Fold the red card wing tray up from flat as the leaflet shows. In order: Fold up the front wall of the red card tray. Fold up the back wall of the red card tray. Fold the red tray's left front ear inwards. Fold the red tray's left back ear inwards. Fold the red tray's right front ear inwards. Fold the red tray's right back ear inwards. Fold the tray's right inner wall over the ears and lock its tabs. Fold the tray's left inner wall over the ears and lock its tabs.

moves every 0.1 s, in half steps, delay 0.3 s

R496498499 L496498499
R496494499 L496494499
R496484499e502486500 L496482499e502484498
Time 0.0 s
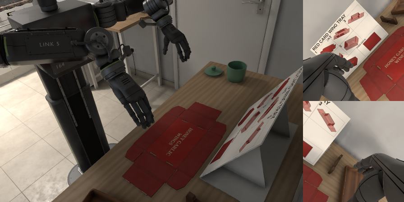C538 R480598366500600500570500428081t513490603i518589604m503590605r489590602l476588586e390544363 L510604454500600500430500572081t513510603i518411604m503410605r489410602l476412586e503571546

R496474499e502474500 L498472500e500474498
R496472501e502472500 L498472502e500470498
R496482501 L496482501
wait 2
R498498500
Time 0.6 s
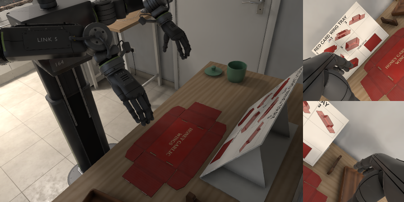C538 R480595366500600500570500428081t513490603i518589604m503590605r489590602l476588586e390540363 L510601454500600500430500572081t513510603i518411604m503410605r489410602l476412586e503567546

hold
hold
hold
B502506506
B505518518
B508532530
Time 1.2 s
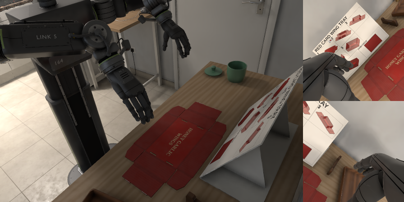C538 R480594366500600500570500428081t513490603i518589604m503590605r489590602l476588586e390539363 L510600454500600500430500572081t513510603i518411604m503410605r489410602l476412586e503566546

B510538537
B509535534
B506524523
hold
hold
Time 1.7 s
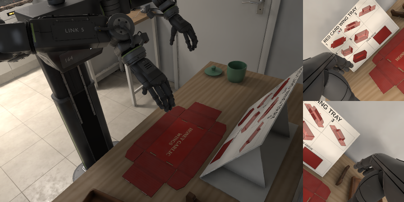C538 R498594379500600500575500434081t513490603i518589604m503590605r489590602l476588586e410539370 L522600469500600500425500566081t513510603i518411604m503410605r489410602l476412586e508566561

hold
hold
hold
hold
hold
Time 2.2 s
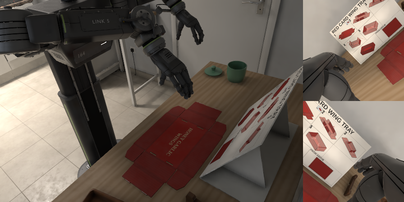C538 R507594386500600500577500437081t513490603i518589604m503590605r489590602l476588586e418539373 L527599478500600500422500563081t513510603i518411604m503410605r489410602l476412586e511566567

hold
hold
hold
hold
hold
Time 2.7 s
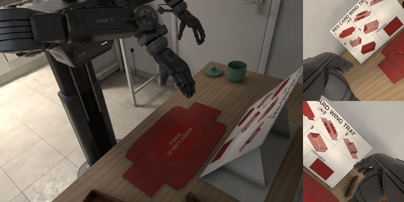C538 R508594387500600500578500437081t513490603i518589604m503590605r489590602l476588586e419539374 L528600478500600500422500563081t513510603i518411604m503410605r489410602l476412586e510566568

hold
R482534483500496500500 L509532477500504500500
R469570465502494502500 L519564452502506500500
R459600450502490502500 L530590434502508502500
R455608445502490502500e463556464 L533598428504510503500
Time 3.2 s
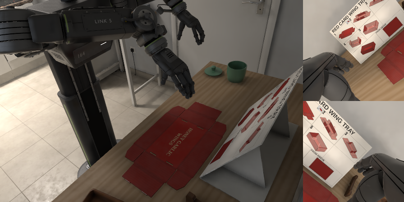C538 R508594387500600500577500437081t513490603i518589604m503590605r489590602l476588586e419539374 L528600478500600500422500563081t513510603i518411604m503410605r489410602l476412586e510566568

R453608447502490502500e462554468 L532600430502510502500
R453606451502490502500e462552472 L532598432502510500500
R451606450502490502500e461556474 L530598434502510500500
R453608451502490502500e469554479 L530600432502510500500
R453608449502490502500 L532600430502510500500
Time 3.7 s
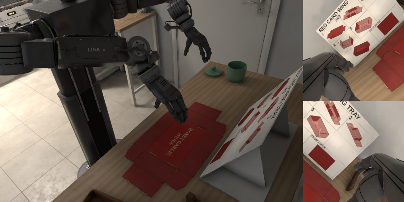C538 R501612378498600501581502442081t513490603i518589604m503590605r489590602l476588586e412549367 L534616466498600502426497567081t513510603i518411604m503410605r489410602l476412586e518571558

R453610449502490502500 L532600430500510500500
R453608449502490502500 L534600432500510502500
R453608451502488502500 L532600432500510502500e514542415
R453608451502490502500 L532598432502510500500
R456602453502490502500e488546498 L531592436502510500500
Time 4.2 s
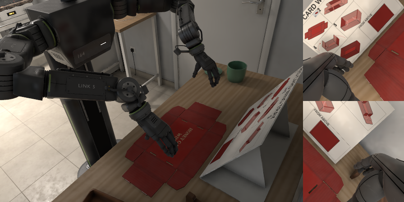C538 R492633369496600502585504447081t513490603i518589604m503590605r489590602l476588586e405560363 L540635453497600504431495572081t513510603i518411604m503410605r489410602l476412586e524579542

R467572465 L521566453
R481538481 L512536475
L503514492498502498500
hold
R499498504500500500500
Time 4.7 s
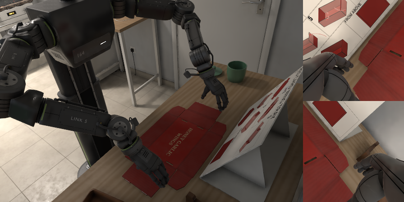C538 R483656357494600503589507454081t513490603i518589604m503590605r489590602l476588586e401570361 L547656439495600506437492577081t513510603i518411604m503410605r489410602l476412586e526586526

R500498502
hold
hold
hold
hold
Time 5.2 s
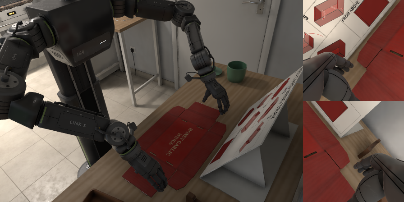C538 R482658357494600503589507455081t513490603i518589604m503590605r489590602l476588586e401571361 L548658438496600506437493578081t513510603i518411604m503410605r489410602l476412586e525587524

R497496504 L495496503
hold
hold
hold
R495516503 L497514504
R493534505 L495532503
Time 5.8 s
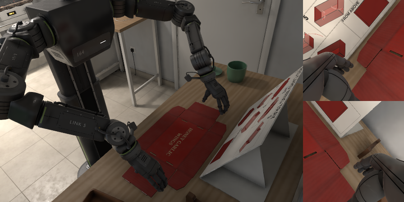C538 R482658357494600503589507455081t513490603i518589604m503590605r489590602l476588586e400571361 L547658438496600506437493578081t513510603i518411604m503410605r489410602l476412586e525587524

R493544505 L495542503
R495542503 L497542504
R497536504 L498534502
R498528502 L498528502
L498516502
R498512502 L498512502
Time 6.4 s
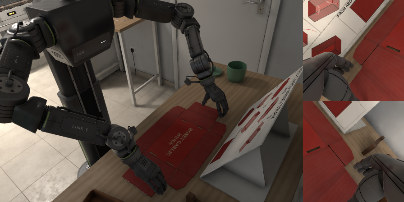C538 R481664357494600503589507455081t513490603i518589604m503590605r489590602l476588586e401575362 L547664438496600506437493578081t513510603i518411604m503410605r489410602l476412586e525590523

hold
hold
hold
hold
R496506514m501500502 L486506500m501500502
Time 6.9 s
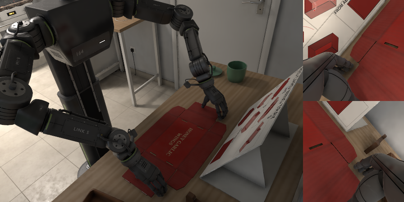C538 R481666357495600502589505454081t513490603i518589604m503590604r489590602l476588586e402577362 L547666438497600504437495578081t513510603i518411604m503410604r489410602l476412586e524591523

R494502525 L476502501
R489502533 L471502508
R485502534 L471504516
R484502530m503495501 L477504523m502505501
R484502528 L480504523
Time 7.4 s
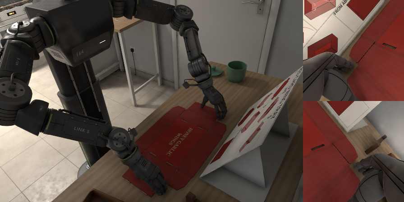C538 R481666359495600502589505454081t513490603i518589604m502592605r489590602l476588586e401578362 L546666438497600504437495577081t513510603i518411604m502408605r489410602l476412586e524592523

R482504526m502493502 L482502524m501508502
R482502524m501493502 L484502524m501508502
R486500510 L495500520m500509501
R492490497m500492501 L506490513m500508501
R495456489 L511456508
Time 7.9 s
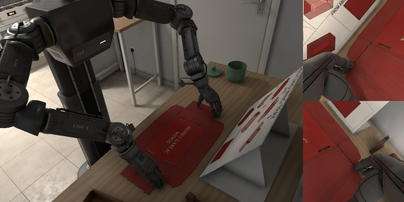C538 R479666364495600502589505454081t513490603i518589604m504593605r489590602l476588586e399579362 L542666441497600504437495578081t513510603i518411604m504407605r489410602l476412586e524592527

R498424488e487450492 L511424506m499502500
R499428494m499503499e493448493 L506428503m499497499
R498454500m499504499e498470498 L499454504m499496499e505478505
Rm499504499 L498482502m500496500e502490498
Lm500498500e503488494
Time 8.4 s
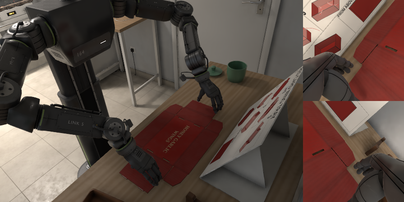C538 R478659363494600503589507454081t513490603i518589604m504585606r489590602l476588586e396575361 L543659443496600505437493578081t513511603i518411604m504415606r489410602l476412586e524589530

Rm500501500
hold
hold
hold
Rm500499500
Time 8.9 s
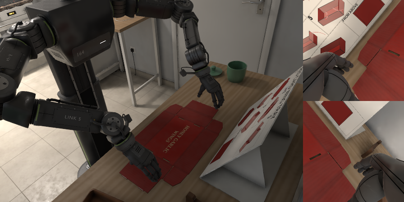C538 R478655363494600503589507455081t513489603i518589604m503589605r489590602l476588586e395571361 L543655444496600505437493578081t513511603i518411604m503410605r489410602l476412586e525585531

Ri499500500m500487500r500493501l500499501
Ri497500500m500460488r500468497l501483506
Ri496500500m501454471r501447475l505457499
Ri496500500m502466461r502456458l506448476
Rm502486471r501479463l504467460
Ri499500500m501496486r500498480
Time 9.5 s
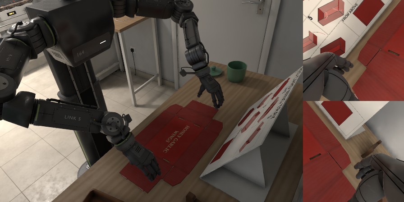C538 R478655363494600503589507455073t513489603i516589604m503560599r490566602l477576591e395571360 L543655444496600506437493578081t513511603i518411604m503410605r489410602l476412586e525585531

Rm500499495r500500492l500501485
Rr501500496
R513500508500496500500t500505501i500495501r501500497 L487498494500508500500t500495501i500505501m500505500r500506500l500504502
R542500520500488502500t500509500i500490499 L466500481498522500500t500489501i500511501m500511500r500511500l500508504
R568500532500482502500t500511495i500488494 L448500470498534500500t500488501i500513501m500512500r500512500l500508504
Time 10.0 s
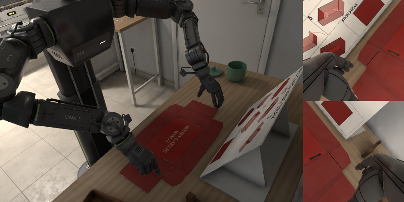C538 R478655363494600503589507455061t513489603i513589604m505536563r491534557l482533551e395571360 L543655444496600506437493578081t513511603i518411604m503410605r489410602l476412586e525585531

R583502540500478502500t500513489i500487488 L438500465496542499500t500487500i500512500m500512500r500512500l500506503
R589502543500476502500t500511488i500490489 L435500462496544499500t500488500i500511500m500512500r500512500l501508502
R589502543500476502500t500507496i500498499 L433500462496544499500t500499500i500499500m500501500r500506500l501507502
R587502543500476502500t500512498i501489498m500500498r500500498l500500498 L431500462496546499500t500487499i500506499m500504499r500506500l500509501
R587502543502476500500t500502497i500498497m501500500r499500500l501500500 L431500462496546499500t500498500i500502500m500503500r500502500l500502500
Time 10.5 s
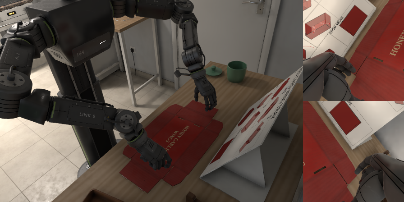C538 R489656368492600503593508464036t513506597i513571596m505536562r492534555l482533550e404572362 L535655439497600505453494588056t513495605i518427606m504426605r490426602l476422591e525586529

R587502541502476500500t500505499i501494497m500500499r500500499l500500499 L431500462496546499500t500496500i500504500m500505500r500503500l500504500
R589500541500476500500t500496498i500504499m500500501r500500501l500500501 L433500462496544499500t500496500i500503500m500501500
R589502541500476502500 L433500462498544500500t501479496i500511498m500504499
R589502543500476502500 L433500462496544499500t500501500i500501500m500502500
R587502543500476502500 L431500462496544499500
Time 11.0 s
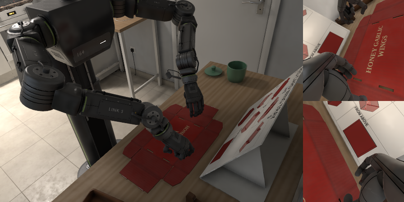C538 R505656376490599502597510479024t513514592i513564592m505536562r491534555l482533550e422574369 L523656431499600503481497598043t513488604i518432605m504432605r490433602l477430592e526587524

R587502543500476500500 L431500462496546499500i500496501
R570502536500480500500 L444500468498538500500t500504500
R541500522 L464500481
R517500510
hold
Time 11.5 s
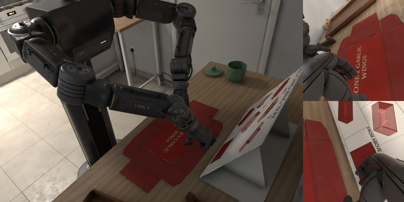C538 R526657385488599500599512498028t513511591i513567592m505536562r492534555l482533550e438581382 L508656422501600501516499599039t513486604i518435605m504434605r490434602l477433592e526587515

hold
L496498499
R496502501 L496502499
R501518508 L493524495500504500500
R504536515 L487546490500508500500
R504546515e516542533 L487554492
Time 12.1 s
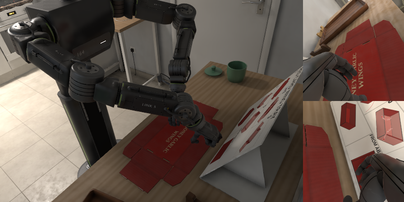C538 R530657387488599500599512501028t513511591i513567592m505536562r492534555l482533550e443584389 L505656420500600501523499597040t513487604i518435606m504434605r490434602l477433592e525587511

R501546510 L493548495
R497538506 L496538499
R496528501 L498530500
hold
hold
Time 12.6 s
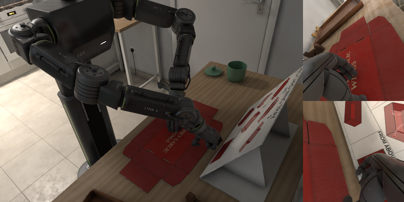C538 R531664389488599500599512501028t513511591i513567592m505536562r492534555l482533550e445590393 L504664419500600501526499597040t513487604i518435606m504434605r490434602l477433592e524592508

Li500498500
R498502500
L497516504
L497516504
R498502500 L497518504t500499501i501497501m500499501
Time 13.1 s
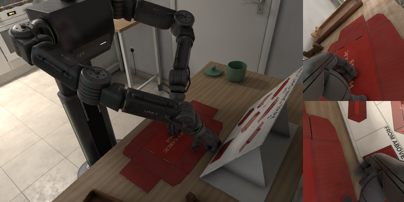C538 R531668389488599500599512501028t513511591i513567592m505536562r492534555l482533550e445593396 L504666419500600500526500597039t512487604i517436605m504435605r490434602l477433592e523593508

R496510499500500502500 L498524502
R493514503499500504500 L500526502
R486512510 Li501496501m499498501
R480508513i500501500
R478508515
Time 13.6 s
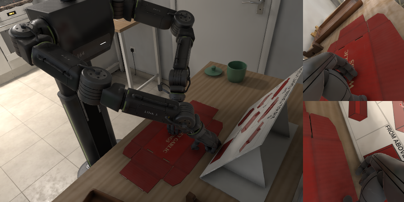C538 R531669389487599499599513501028t513511591i513567592m505536562r492534555l482533550e445593396 L504666419500600500526500597039t513487604i518436605m504436605r490434602l477433592e523593508

R482506512 Li500495501
R487502508i500500502 Lm500497501
R491498507 Li500494501
R495494505502498502500i500496502 Lt500498500i500493501
R497488506
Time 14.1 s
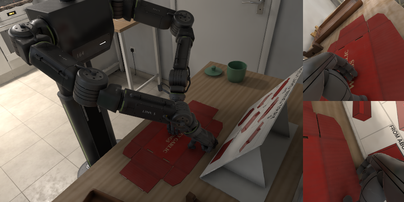C538 R528669391487599499599513501030t513511591i513570590m505536562r492534555l482533550e444592393 L504666418500600500526500597039t513488605i518437605m503436605r490434602l477433592e523593507

R497480506i501493500 Lt500497500i500492501m500496501
R495470505i501492499
R491464509501498504500i502491498 Li500491501m500495502
R488462512501498506500i502490498
R484462516i502489497e493462479 Li500491501
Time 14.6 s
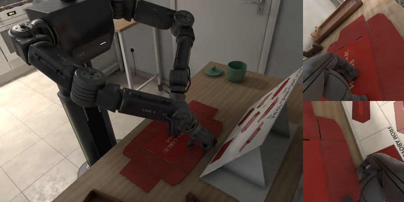C538 R527667391486599500599514501031t513511591i512573593m505536562r492534555l482533550e443590391 L504666418500600500526500596039t513488605i518437605m503436605r490434602l477433592e523593507

R485468508499500504500i500498499e496464483 Li500491501
Ri499503500 L498528502t499498500i500491500m499496501
R496494499i499504501
hold
Ri500502500 Li500491501
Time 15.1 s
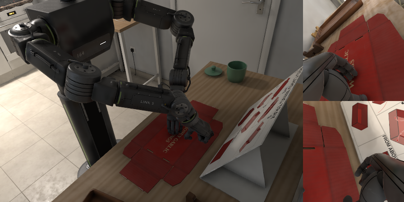C538 R525660394484599499599516501026t513511591i514563591m505536562r492534555l482533550e441584387 L504666419500600499526500597039t513486604i518436606m503434605r490434602l477433592e523593508

Ri500501500 Li500490501m500496502
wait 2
R501502496 Lt499498501
R501504494
Li500489500
R501504494
hold
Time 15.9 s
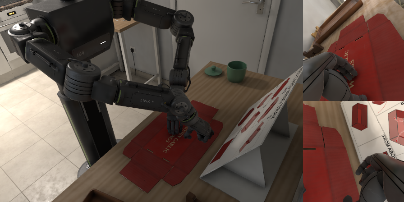C538 R525659394483599499599517501029t513511591i513568592m505536562r492534555l482533550e441583386 L504666419500600500526500597039t513487604i518436605m503435605r490434602l477433592e523593507

Lt499498500i500494500
Li500496500
Li500497500
R507502491500500498500 Li500498500m500495501
R525508477501500492500 Lt499498499i500499500m500494501
R537518467501500490500 Lt500496499m500498500
R537534469 Lt500490499i500504500m500501500
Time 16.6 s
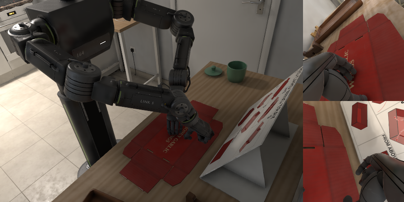C538 R525660394483599499599517501029t513511591i513568592m505536562r492534555l482533550e441583386 L504666419500600500526500597042t513487605i518430605m503435605r490434602l477433592e523593507

R526542475 Lt501484498i500507500m500503500
R512544488 Lt501479496i500510499m500504499
R503534494 Lt501480497
R498520498 Lt501484498i500509500m500502500
Lt500497500m500499501
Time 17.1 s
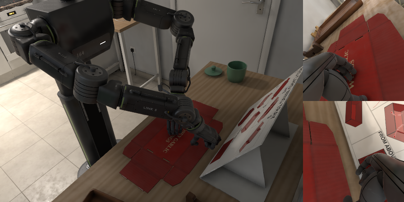C538 R531664389487599500599513501029t513511591i513568592m505536562r492534555l482533550e445590394 L504666418500600500526500597042t513488604i518430605m503436605r490434602l477433592e523593507

Lt500506501i500506501m500497501
Lt499509502i500505501
Lt499510502i500504501m500496501
Lt499510502i500503501
Lt499510502
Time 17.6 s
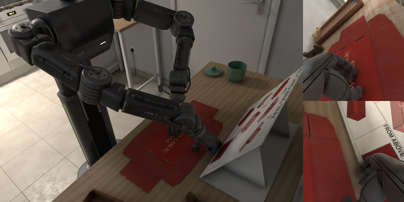C538 R531668388488599500599512501029t513511591i513568592m505536562r492534555l482533550e446593397 L504666418499600498526502597023t514472602i518433604m503440604r490434602l477433592e523594508

R500500502 Lt499510502
R499500504
Lt500510502i500502501m500498501
hold
Li500502500
hold
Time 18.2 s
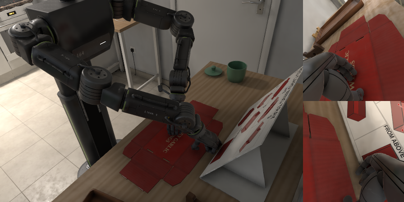C538 R531668388488599500599512501029t513511591i513568592m505536562r492534555l482533550e446593397 L504666418500600498526502597028t513475603i518433605m503437605r490434602l477433592e523594508

hold
R500504502493498505500 L501526506t500508501
R499508504486498510500
R499510506480496513500 L503526505
R499512506480496513500
R493510509484498510500e505508511
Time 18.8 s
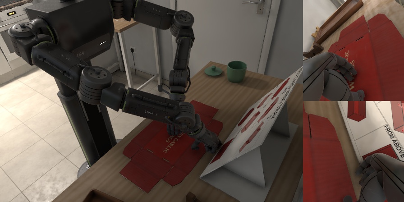C538 R531668389487599499599513501029t513511591i513568592m505536562r492534555l482533550e446593397 L504666418500600499526501597031t513479603i518432605m503437605r490434602l477433592e523593507

R482512516
R477510517
R478510515 L503526505
R482508510i500501502
R489504508
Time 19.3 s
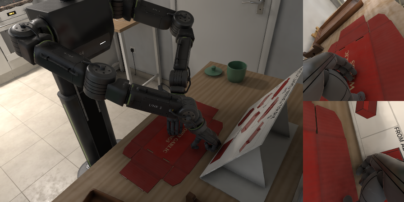C538 R530669390480597488598520501028t513511591i513567590m505536562r492534555l482533550e448593401 L504666418500600499526501596034t512481603i518433605m504437605r490434602l477433592e523594507

R493500507501498504500i500498503
R495492505
R495484505i501495502
R495478505504498501500i501494501
R493472507515502496500i501492499
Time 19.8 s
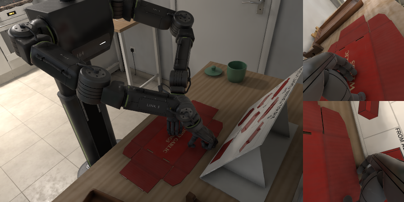C538 R528669391480597487598520500031t513511591i512572591m505536562r492534555l482533550e445592395 L504666417500600499527501596034t513482603i518433605m504438604r490434602l477433592e523594507

R491468509526504490500
R486464512523504491500i502490497
R484464514i502489497
R486474514i502488496
R490486511504498501500i502488496
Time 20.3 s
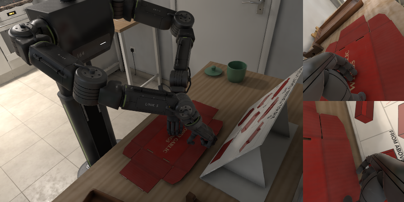C538 R527665392481598491598520501031t513511591i512573594m505536562r492534555l482533550e443590391 L504666417500600499527501596034t513482603i519433605m504438604r490434602l477433592e523593507

R495496507502498502500i502488496
hold
Ri502489497
R495502503
Ri502489498 L500500500500500500500
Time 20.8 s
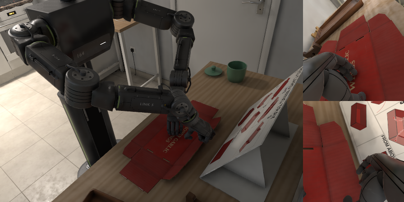C538 R525659394484599500599516501030t513511591i513570591m505536562r492534555l482533550e440587386 L504666417500600499527501596034t513482603i519433605m504437604r490434602l477433592e523593507

hold
hold
Lm500498500
Ri501496499
Ri501497499
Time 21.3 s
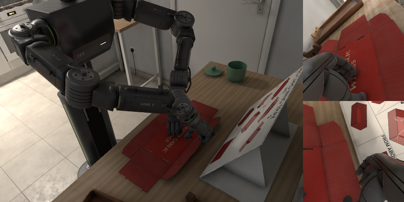C538 R525660394483599500599517501027t513511591i513565590m505536562r492534555l482533550e440587386 L504666417499600499527501596036t514484604i518434605m504437605r490434602l477433592e523593507

Ri500499500
Ri500499500
Ri500501500 L498498500
hold
Ri500501500
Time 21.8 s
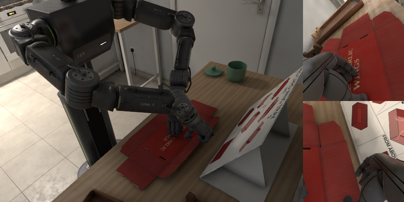C538 R525660394483598499598517501026t513511591i514562590m505536562r492534555l482533550e440587386 L504666417499600499527501596037t514485604i518435605m504436604r490434602l477433592e523593507

Ri500501500
L498498502
hold
Ri500500499
hold
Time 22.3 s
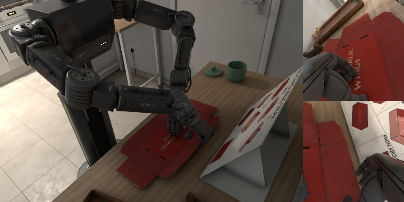C538 R525660394483598500598517501028t513511591i513566591m505536562r492534555l482533550e439587386 L504665417499600499527501596037t513485604i518435605m504437604r490434602l477433592e523593507

Ri500500499
R503508496
R514524488500500502500 Lt500502500i500499500m500497501r500499500l500499500
R523542481i500501500 Lt500503500i500498500m500496501r500498500l500498500
R527554478i500501501
